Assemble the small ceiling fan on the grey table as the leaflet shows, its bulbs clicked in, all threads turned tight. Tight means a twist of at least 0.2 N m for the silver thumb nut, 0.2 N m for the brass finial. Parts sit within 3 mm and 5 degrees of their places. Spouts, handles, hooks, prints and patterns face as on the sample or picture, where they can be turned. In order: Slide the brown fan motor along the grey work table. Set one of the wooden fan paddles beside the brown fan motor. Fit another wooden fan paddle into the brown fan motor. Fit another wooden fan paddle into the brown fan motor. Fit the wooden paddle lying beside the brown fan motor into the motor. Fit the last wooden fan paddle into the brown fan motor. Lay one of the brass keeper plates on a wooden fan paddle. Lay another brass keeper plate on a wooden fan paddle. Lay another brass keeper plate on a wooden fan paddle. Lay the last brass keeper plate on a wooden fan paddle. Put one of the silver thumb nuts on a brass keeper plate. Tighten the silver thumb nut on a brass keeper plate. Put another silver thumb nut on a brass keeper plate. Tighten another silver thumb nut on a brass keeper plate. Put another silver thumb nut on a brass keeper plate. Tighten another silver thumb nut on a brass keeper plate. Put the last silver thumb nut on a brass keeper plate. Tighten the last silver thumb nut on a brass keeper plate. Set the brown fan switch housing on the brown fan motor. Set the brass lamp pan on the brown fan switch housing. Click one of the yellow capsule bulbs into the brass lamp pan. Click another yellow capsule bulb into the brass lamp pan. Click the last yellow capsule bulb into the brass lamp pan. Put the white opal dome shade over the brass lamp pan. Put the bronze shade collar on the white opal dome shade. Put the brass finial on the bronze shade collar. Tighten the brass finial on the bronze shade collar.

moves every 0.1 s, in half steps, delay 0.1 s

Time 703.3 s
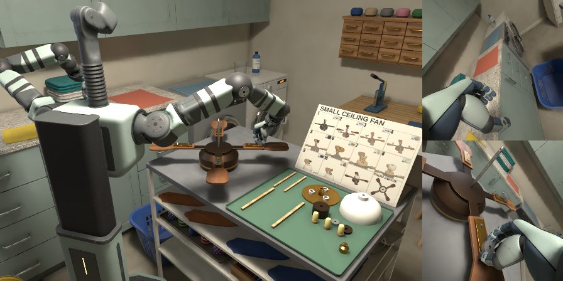C524 R552648571500600500440500580021t512522604i518555605m503555605r489549602e522568512 L352606617500600500489500401048t513491604i517430606m504430605r490429603e298562552

R497498501500558500500t502522493i499487496m501492497
R497496498500568500500t503527490i499485495m501491497
R498496499501560498500t504525491i499487496
R501496498501538498500t505527489i499486494m500489495
R503496499t507529487i499485494m500487494
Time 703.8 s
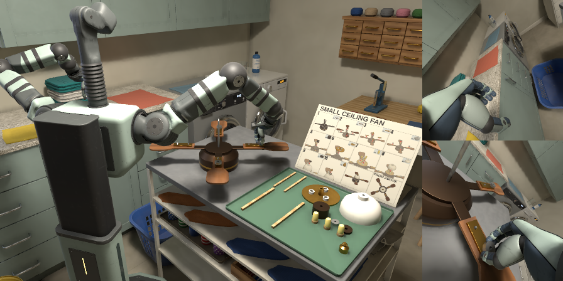C524 R551648571500600500478500598017t510524604i518552605m504555606r489549602e517559510 L351606617500600500489500401048t513491604i517430606m504430605r490429603e298562552

Rt508532484i499484492m500485493
Rt509532484i499484493
R504496500500506500500
R503496502500534500500
R503496502501558498500
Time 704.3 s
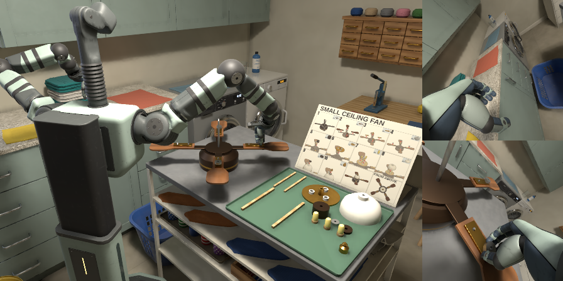C524 R550648571499600500488500599017t510524603i517551604m502556606r489549602e516557510 L351606617500600500489500401048t513491604i517430606m504430605r490429603e298562552

R504496500501546498500
R507496500501520498500
Rt512532485i500486494m501483493r501494498
hold
Rt510525490i499490496m501487495r501496498
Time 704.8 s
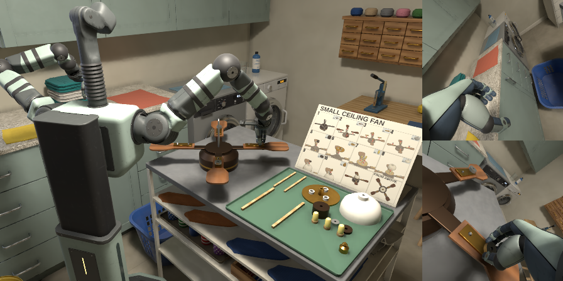C524 R550648571500600500513500599016t508524603i518550604m503556606r489548602e513553510 L351606617500600500489500401048t513491604i517430606m504430605r490429603e298562552

Rt503509498i499497499m500495499r500501500
Rt499500500i499500500m499500500r499504501
Rt499500500i499501500m499501500r499504501
Rt500500499r500504501
Rt500500499i499501499m500501499r500503500
Rt500498499i499502499m500503499r500504500
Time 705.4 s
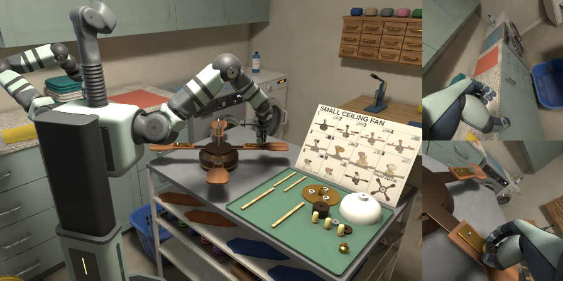C524 R550648571500600500514500599021t507522604i518552605m502558606r489550602e512553510 L351606617500600500489500401048t513491604i517430606m504430605r490429603e298562552

Rt502494500i499507500m501506499r500509500
Rt504492501i499511501m501506500r500512500
Rt504495501i500511501m501503500
R498496499t503498501i501505501
R497476498t502500501i501500500
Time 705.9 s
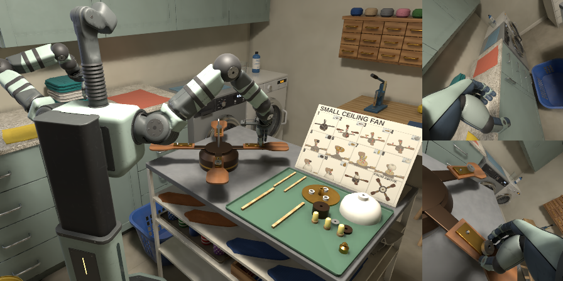C524 R551648571500600500514500599036t510515604i517563605m503564605r489562602e513553510 L352606617500600500489500401048t513491604i517430606m504430605r490429603e298562552

R497454498m500499500
R497444498t501501500
R498446499
R498466499
hold
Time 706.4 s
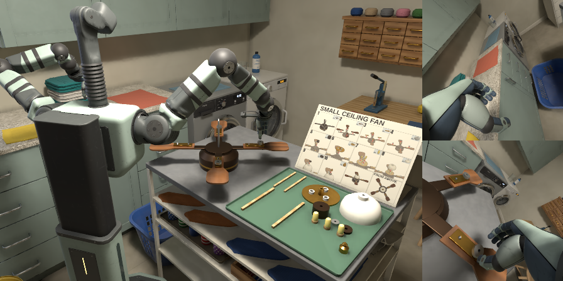C524 R551638571500600500514500599035t512515604i518563605m503563605r489564602e509548508 L351606617500600500489500401048t513491604i517430606m504430605r490429603e298562552

hold
hold
hold
R499498497
B499498497
B496492486
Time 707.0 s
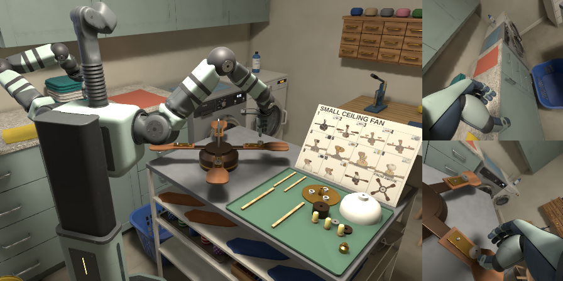C524 R551636571500600500514500599035t512516604i518563605m503563605r489564602e508547507 L351606617500600500489500401048t513491604i517430606m504430605r490429603e298562552

B492484471
B488475456
B484469445
B480463435
B478460429
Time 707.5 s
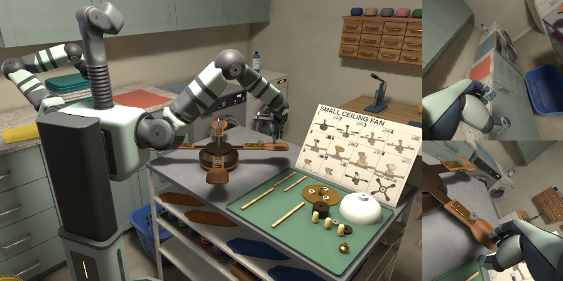C524 R567636546501600500526500597035t512516604i518563605m503563605r489564602e517547487 L374607615500600500477500403048t513491604i517430606m504430605r490429603e314562556

B478458425
B478459426
B479462430
B481466437
B485472449
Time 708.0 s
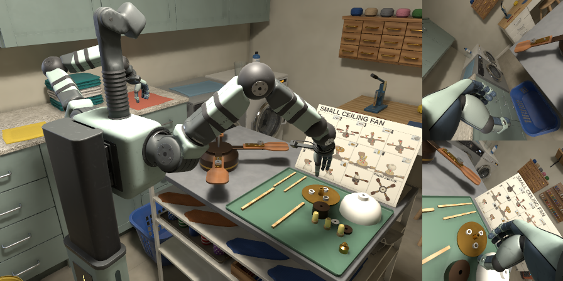C524 R592636482500600500550500587035t512516604i518563605m503563605r489564602e527547439 L424606599500600500453500412048t513491604i517430606m504430605r490429603e350562559

B489478461
B493486476
hold
hold
hold
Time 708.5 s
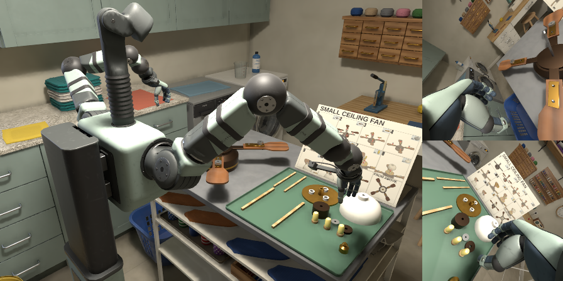C524 R597636450500600500560500580035t512516604i518563605m503563605r489564602e528547416 L445606587500600500442500419048t513491604i517430606m504430605r490429603e367562557

hold
hold
R500502496 L500496493
R504516509500492500500
R509532527500484500500
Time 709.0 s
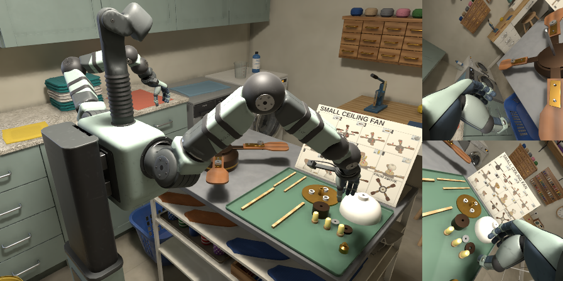C524 R597636451500600500560500580035t512516604i518563605m503563605r489564602e528547417 L444606588500600500442500418048t513491604i517430606m504430605r490429603e366562557

R514550542500476500500
R517562551500470500500
R518570549500466500500
R514570542500466500500
R507562526500474500500
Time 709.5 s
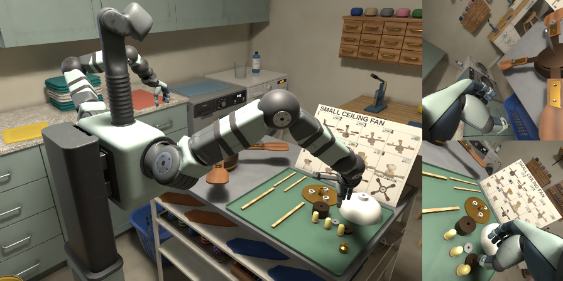C524 R601650462500600500541500591035t512516604i518563605m503563605r489564602e539560422 L444606588500600500442500418048t513491604i517430606m504430605r490429603e366562557

R502546511501482498500
R499524502501490498500
hold
hold
hold
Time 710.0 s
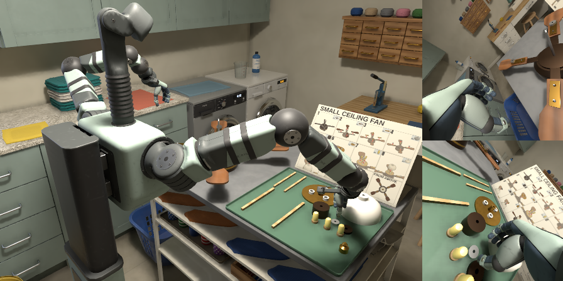C524 R602660466500600500527500596035t512516604i518563605m503563605r489564602e545570424 L444606588500600500442500418048t513491604i517430606m504430605r490429603e366562557

hold
hold
R496516500
R494536498
R494546498
R497542498
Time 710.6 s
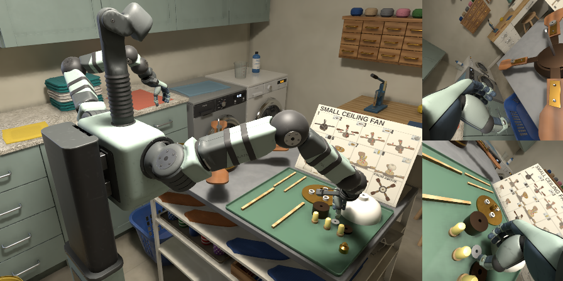C524 R602664466500600500527500596035t512516604i518563605m503563605r489564602e546572425 L444606588500600500442500418048t513491604i517430606m504430605r490429603e366562557

R498536499
R497526501
R497512501
hold
hold
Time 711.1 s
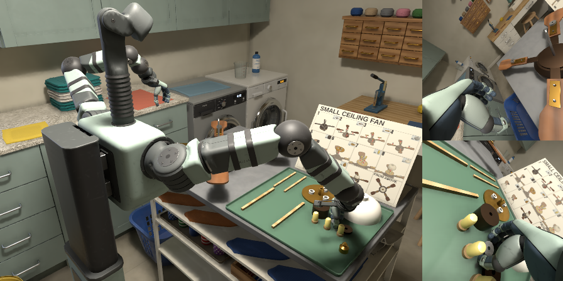C524 R601672466500600500527500596035t512516604i518563605m503563605r489564602e548578426 L444606588500600500442500418048t513491604i517430606m504430605r490429603e366562557

Rt500501500i500499500m500498500r500498500
Rt500504500i500495500m500495500r500495500
Rm500495500
Rt500504500i500495500m500495500r500495500
Rt500504500i500495500m500495500r500495500
Rt500504500i500496500m500495500r500495500
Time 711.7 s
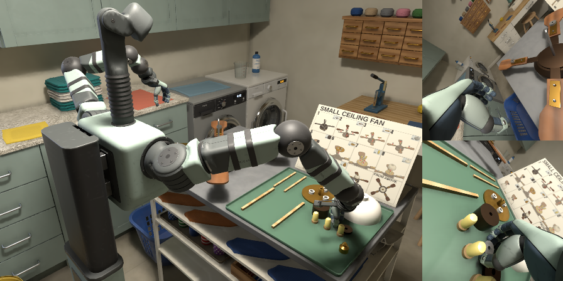C524 R601672466500600500527500596026t512519604i518558605m503557605r489558602e548578426 L444606588500600500442500418048t513491604i517430606m504430605r490429603e366562557

Rt500504500i500495500m500495500r500495500
Rt500499500i500495500m500499500r500495500
Rt500501500i500499500m500499500r500495500
Rt501507498i500498499m500498499
Rt502514497i500496499m500496499
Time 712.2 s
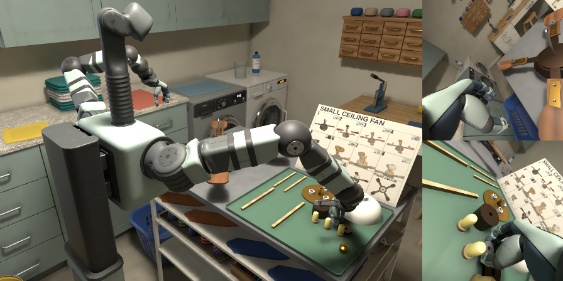C524 R601672466500600500527500596022t512519605i518554606m503554606r489551602e548578426 L444606588500600500442500418048t513491604i517430606m504430605r490429603e366562557

Rt501512497
Ri499495499r500499500
Ri499494498m500495498
Rt500509498
Rm501494498
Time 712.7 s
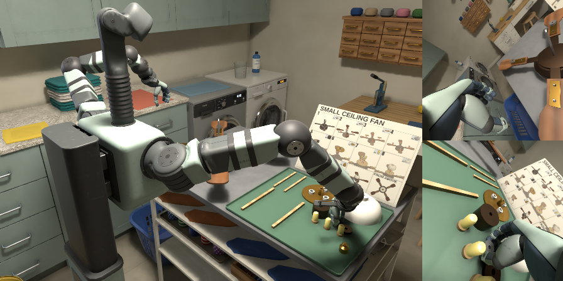C524 R601672466500600500527500596019t513523604i517554605m503554606r489549602e548578426 L444606588500600500442500418048t513491604i517430606m504430605r490429603e366562557

hold
R497496498
R498486499500498500500
R498472499500496500500
R497448501500488500500
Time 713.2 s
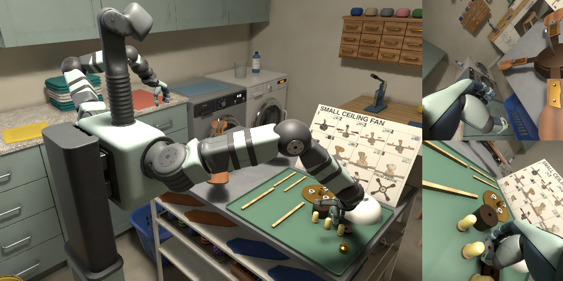C524 R601671466500600500526500597020t513522604i517554605m504554606r489549602e548577425 L444606588500600500442500418048t513491604i517430606m504430605r490429603e366562557

R491428504500480500500
R469418519500472500500
R448418533500468500500
R432424544500466500500
R427430548502466501500
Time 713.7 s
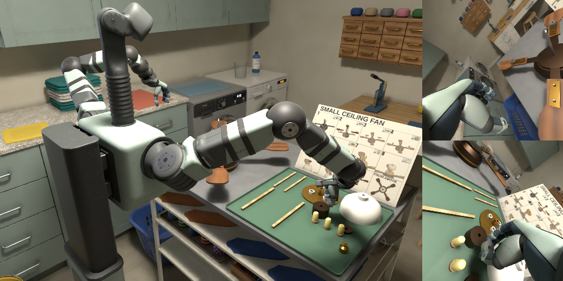C524 R594652471500600500504500600020t513522604i517554605m504554606r489549602e543566426 L444606588500600500442500418048t513491604i517430606m504430605r490429603e366562557

R424432549502466501500
R426432550500468500500t499512497m500495498
R425432552500468500500
R424434549499468502500
R424434549501466503500
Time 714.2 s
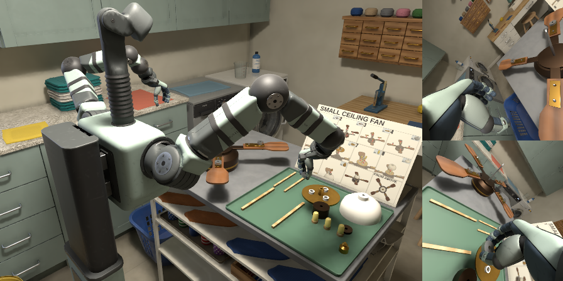C524 R575635484500600501475499597019t512522604i517554605m503554606r489549602e534552432 L444606588500600500442500418048t513491604i517430606m504430605r490429603e366562557

R427434548502468501500
R436440542502472501500
R448452533500476500500
R469472519500486500500
hold
